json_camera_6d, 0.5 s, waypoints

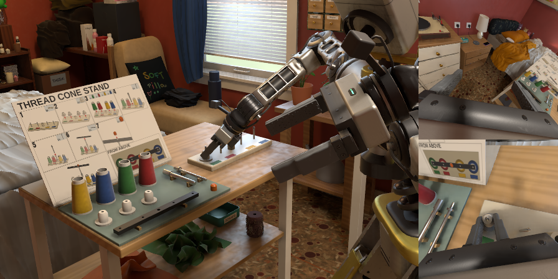R -8 42 1534, -61 65 45, 30 -34 89, 23. L 88 9 616, -86 43 26, 4 -46 89, 110. Base. Camera 1407, -4 -94 -34
{"right": {"position": [-0.008, 0.042, 1.534], "rotation": [-0.733, -0.680, -0.017, 0.298, -0.344, 0.890], "gripper": 0.023}, "left": {"position": [0.088, 0.009, 0.616], "rotation": [-0.502, -0.778, -0.379, 0.041, -0.459, 0.888], "gripper": 0.110}, "base": [0.000, 0.000, 0.000]}

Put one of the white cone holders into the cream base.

{"right": {"position": [-0.008, 0.041, 1.534], "rotation": [-0.734, -0.679, -0.018, 0.298, -0.345, 0.890], "gripper": 0.038}, "left": {"position": [0.088, 0.009, 0.616], "rotation": [-0.502, -0.778, -0.379, 0.041, -0.459, 0.888], "gripper": 0.110}, "base": [-0.001, 0.000, 0.001]}
